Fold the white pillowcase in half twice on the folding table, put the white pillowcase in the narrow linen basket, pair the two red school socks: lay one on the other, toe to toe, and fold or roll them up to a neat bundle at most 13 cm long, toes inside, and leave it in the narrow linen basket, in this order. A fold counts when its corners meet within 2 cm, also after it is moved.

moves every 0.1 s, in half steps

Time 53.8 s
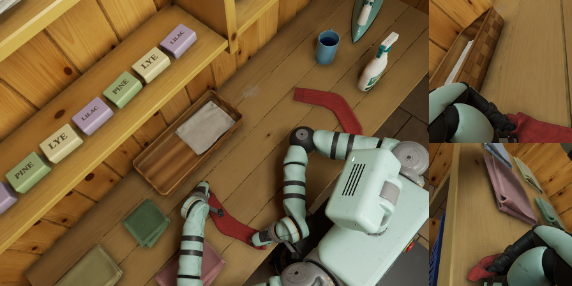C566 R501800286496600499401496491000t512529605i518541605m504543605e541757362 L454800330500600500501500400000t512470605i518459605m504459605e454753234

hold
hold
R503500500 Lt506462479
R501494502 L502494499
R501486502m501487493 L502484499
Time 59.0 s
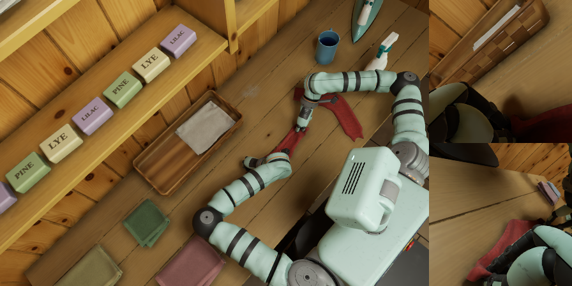C566 R547798392500600500447500415000t513529605i518541605m503542606e629755407 L498798353500600500590500456000t512469605i518458605m503459605e464742293

hold
R499496496
hold
R499496496
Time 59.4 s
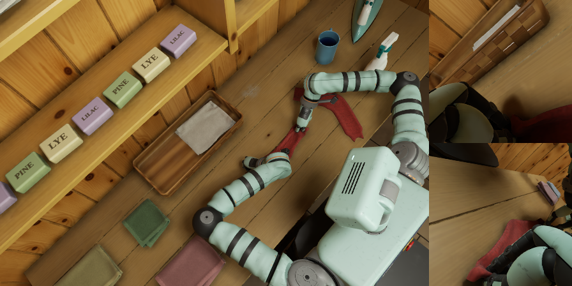C566 R547798392500600500447500415000t513529605i518541605m503542606e629755407 L498798353500600500590500456000t512469605i518458605m503459605e464743293

hold
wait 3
Rt504533483i497480488m501490494 Lt505466482i497520489m501508494
Rt502516493i499498498m500502498 Lt503484493i499502498m500496498
Rt500494499i500514500m500514500 Lt501507499i500485501m500482501
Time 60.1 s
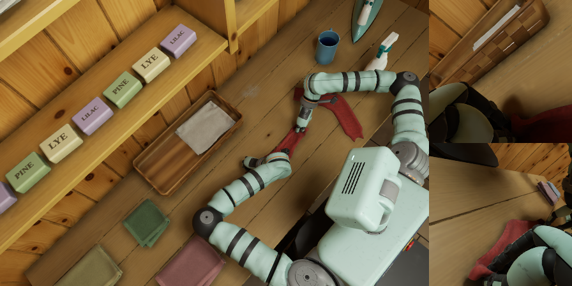C566 R547798391500600500447500415000t513531605i518543605m504544605e629755407 L498798353500600500590500456000t512467605i518456606m503456604e464743293

Rt500485500i500520500m499518500 Lt501516500i499484500m500480501
Rt500482500i500521499m500516499 Lt501520500i499481499m500482501
Rt500488500i500512500m500511500 Lt500513500i500488499m500491500
Rt500496500i500504500m500505500 Lt500505500i500495500m500497500
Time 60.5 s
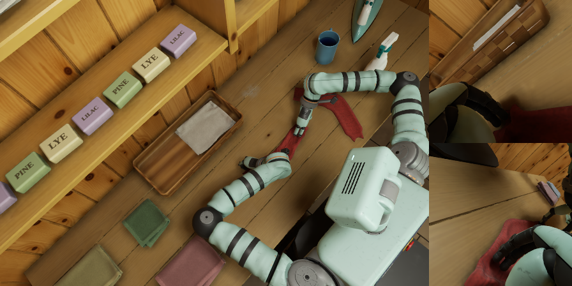C566 R547798391500600500447500415035t513515604i518563605m503562605e629755407 L497798353500600500590500456035t513484604i518437605m503437605e464743293

hold
R500486497t500497500i500503500m500504500 L500484497t500503500i500497500m500497500
R500464497t500496500i500504500m500505500 L500464497t500504500i500495500m500496500
R496446498500508500500t499500500i499500500m501500500 L507448496500506500500t499500500i500499500m501500500
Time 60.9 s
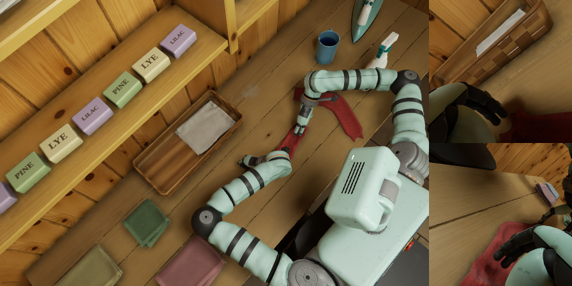C566 R547793391500600500447500415041t513513604i518566605m503567605e629753407 L498793353500600500589500455041t513487604i518434605m503434605e464740293

R489438499500520500500t500502500i500498500m500498500 L516438495500518500500t500499500i500502500m500502500
R483444501500530500500 L522444495500526500500t500498500
R480458501500534500500t500501500 L522460495500528500500e495504491
R478472502500536500500 L523472494500530500500e496516493
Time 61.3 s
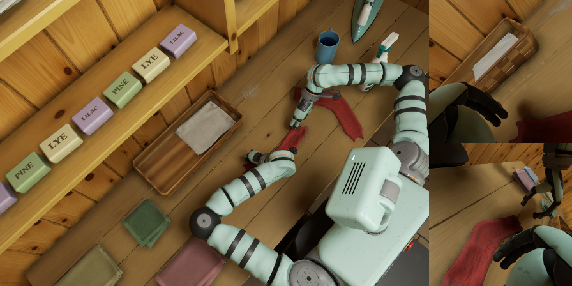C566 R543783392500600500429500430036t513515604i518564605m503564605e630747408 L502783353500600500579500439036t513485604i518436605m503436605e463735292

R478478502500536500500 L523478494500530500500e492518491
R483480501501532502500 L520480496500528500500
R487482500501524502500 L516484497500522500500
R492488499500514500500 L510488497500512500500
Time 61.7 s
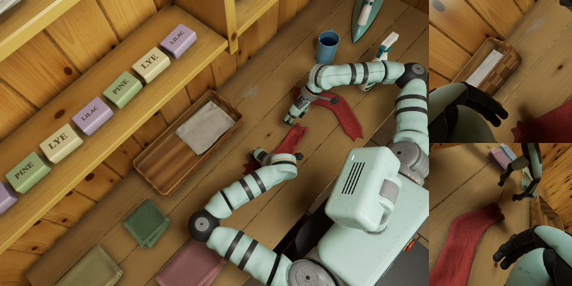C566 R539780393500600500415500447036t513515604i518564605m503564605e630744408 L506780352499600500566501425036t513485604i518436605m503436605e462737290

R496494498500506500500
hold
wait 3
L501498494
hold
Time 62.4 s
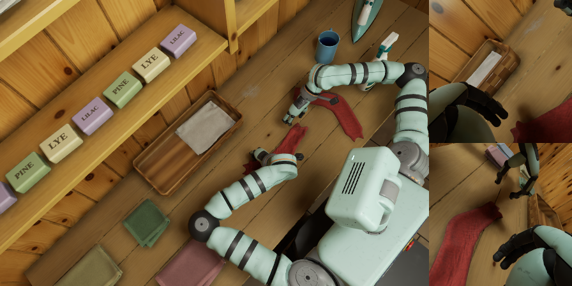C566 R539780393500600500415500448036t513515604i518564605m503564605e630744408 L507779352500600500566500425036t513485604i518436605m503436605e462737290

L499498496
hold
hold
B500500499
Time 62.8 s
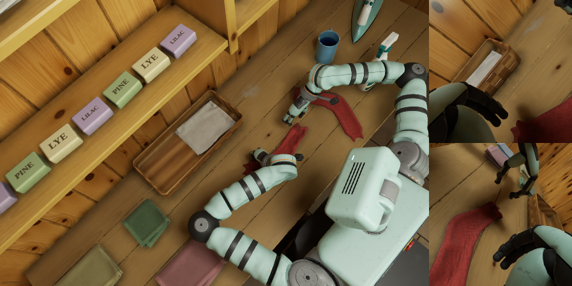C566 R539780393500600500415500448036t513515604i518564605m503564605e630744408 L506780352500600500566500425036t513485604i518436605m503436605e462737290

B495498490
B487494474
B479491458
B473489446
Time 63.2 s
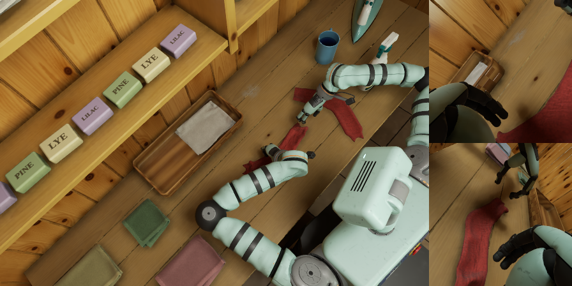C566 R557780394500600500410500456036t513515604i518564605m503564605e645744402 L520780356500600500558500419036t513485604i518436605m503436605e468737297

B469488440
B469488439
B473490445
B479492457
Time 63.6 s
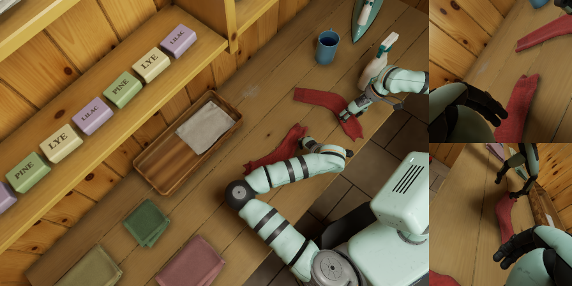C566 R592779391499600500404499473036t513515604i518564605m503564605e679744383 L549779360499600500543501410036t513485604i518436605m503436605e487737311

L492500499 B487495474
B495498490
R494498499
hold
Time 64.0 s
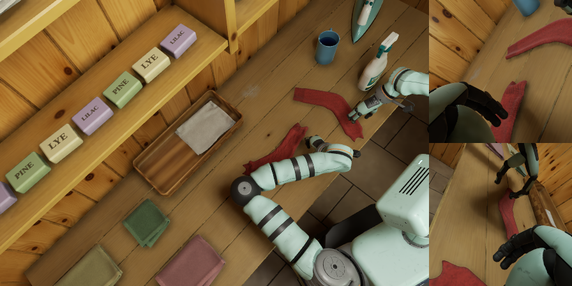C566 R596780391500600500403500476036t513515604i518564605m503564605e687744377 L553780361500600500540500408036t513485604i518436605m503436605e492738315

hold
hold
hold
hold
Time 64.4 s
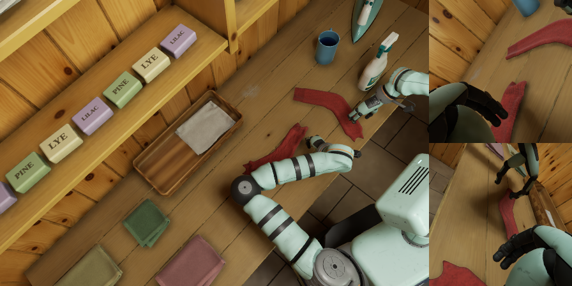C566 R597779390500600500403500476036t513515604i518564605m503564605e688744377 L553779361499600500540500408036t513485604i518436605m503436605e492737315

hold
R482498512500504500500 L512498508500502500500t500499500i500501500m500502500
R466500528500510500500 L530500517500506500500t500497500i500502500
R449502545500518500500 L547502529500508500500t501488498i500508499m500504499
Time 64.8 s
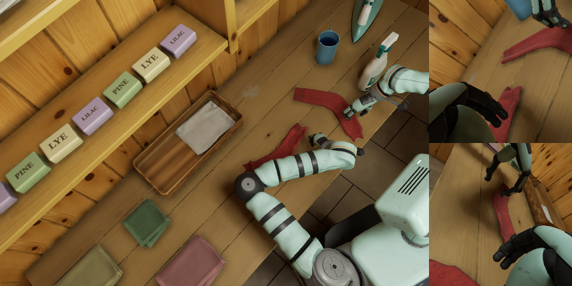C566 R591780395500600500402500481036t513515604i518564605m503564605e684745379 L558780364499600500538500407033t513484604i518438605m503438605e495738317

R433502557500522500500 L560502539502510499500t500497500i500502500m500501500
R427502562503522500500 L564502541502512499500t500501500e553528537
R424502562503524500500 L564502541502512499500e556530534
R424504562503524500500 L564504541502512499500e558528530
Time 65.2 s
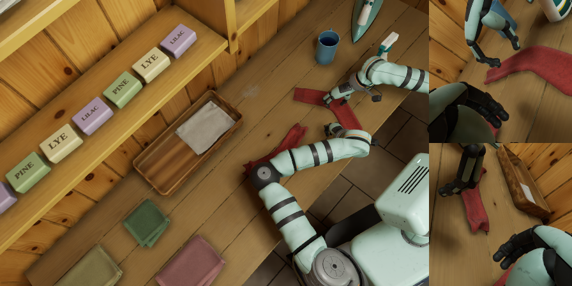C566 R575781409500600499400500498036t513515604i518564605m503564605e668748386 L572781374500600500529500404030t513482604i518440605m503439605e507741326

R427506562503524500500 L564506541502512499500e558528527
R427510562503524500500 L564512541502512499500
R427516562503524500500 L564518541502514499500
R427524559503522500500 L561524540502512499500
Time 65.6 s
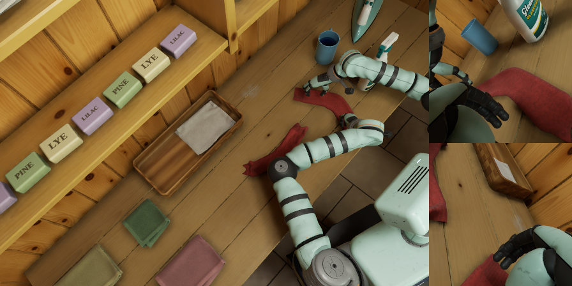C566 R559785424501600499401501516036t513515604i518564605m503564605e649750389 L586785383500600499520499402031t513482604i518439605m503439605e520747331

R432530556504522502500 L556530537502510499500
R447528543504518502500 L546528527502510499500
R463520530503512500500 L534520519
R479508515503508500500 L518510509503504497500
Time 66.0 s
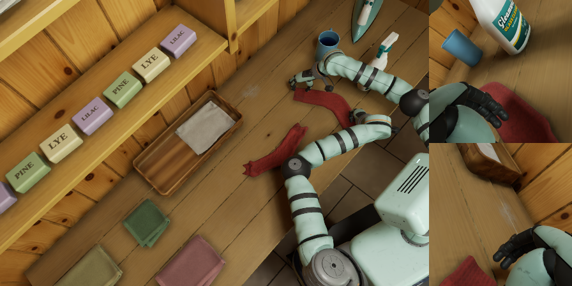C566 R549791433501600499404501527036t513515604i518564605m503564605e632752387 L595791390500600499515499401031t513482604i518439605m503439605e531751333

hold
hold
hold
hold
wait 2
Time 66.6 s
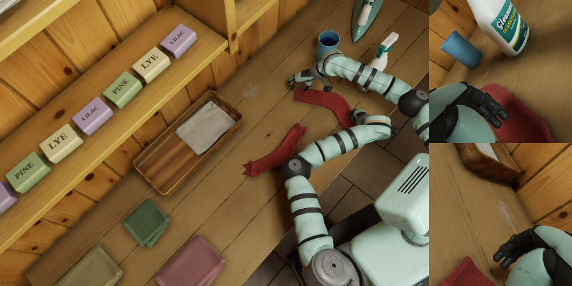C566 R549791433500600500404500528036t513515604i518564605m503564605e631752387 L596791390501600500514500401031t513482604i518439605m503439605e531752333

R502496496
hold
hold
hold
R496510495499498498500 L499510498500498500500
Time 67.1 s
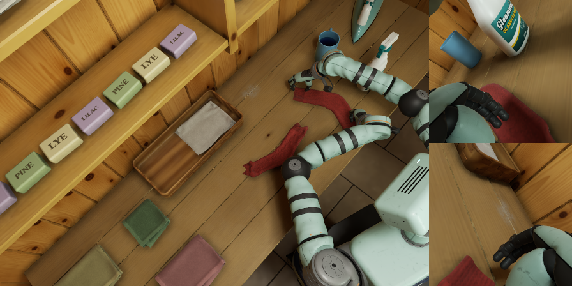C566 R549791433500600500404500528036t513515604i518564605m503564605e631752387 L596791390501600500514500401031t513482604i518439605m503439605e531752333

R496524495499498496500 L497524500
R495532497499498496500 L497532500
R495534497499498496500 L497534500500498500500
R496526495 L496526498
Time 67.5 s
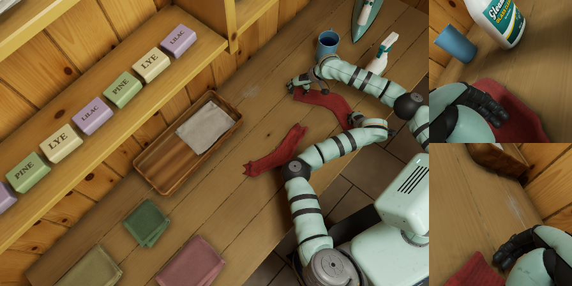C566 R548799433504600499404504526036t513515604i518564605m503564605e627755385 L595798390500600500515500401031t513482604i518439605m503439605e532756332

R499514496 L499514496
L500504497
L500502497
hold
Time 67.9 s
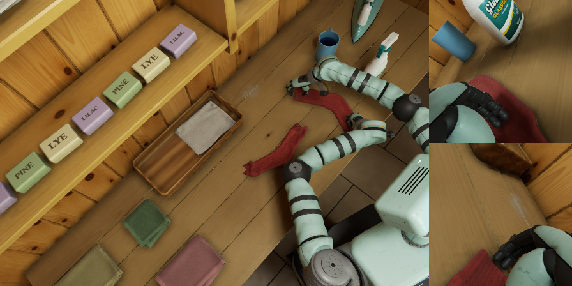C566 R548800433503600499404503526036t512515604i518563605m503564605e627756385 L595800390500600500516500401031t513482604i517439605m503439605e532757332

Rt500503500i500498500m500498500 Lt500498500i500503500m500503500
Rt500505500i500496500m500496500 Lt500496500i500505500m500505500
Rm500496500
Rt500505500i500496500m500496500 Lt500496500i500505500m500505500
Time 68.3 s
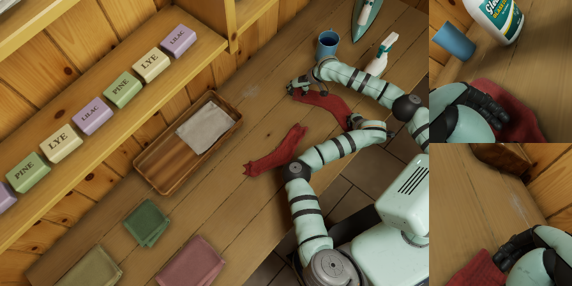C566 R547800433503600499404503526030t512518605i518562605m503560605e627756385 L595800390500600500516500401024t513480604i517443605m503443605e532757332

Rt500505500i500496500m500496500 Lt500496500i500505500m500505500
Rt500505500i500496500m500496500 Li500505500m500505500
Rt500505500i500495500m500496500 Lt500496500i500506500m500505500
Rt500505500i500495500m500496500 Lt500496500i500506500m500505500
